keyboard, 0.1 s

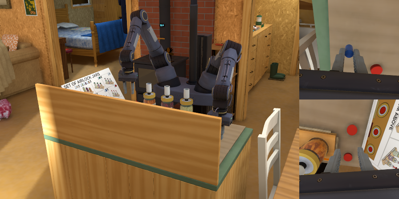R -147 622 1811, 1 100 0, -96 1 29, 36. L 312 707 1354, 0 100 0, -85 0 52, 18. Base. Camera 783, -1 35 94, 100 3 0

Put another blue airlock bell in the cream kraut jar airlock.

L> a7 r12 w18 x17
